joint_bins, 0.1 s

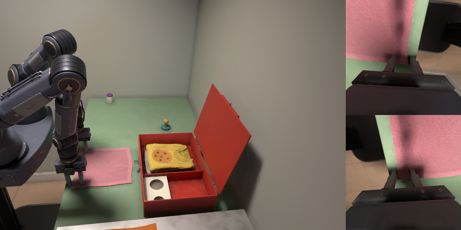R joints -8 58 -1 135 -123 23 42, 288 -136 15, 5 -1 -100, 100 0 5, 38. L joints -48 68 -24 131 -32 -9 -23, 283 68 14, 5 0 -100, -100 0 -5, 38. Torso joints 577. Base. Camera 510 -936 815, 18 84 -51, 98 -17 7

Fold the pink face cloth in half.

128 128 127 128 128 127 127 65 128 128 128 128 128 129 128 66 128 128 128 128
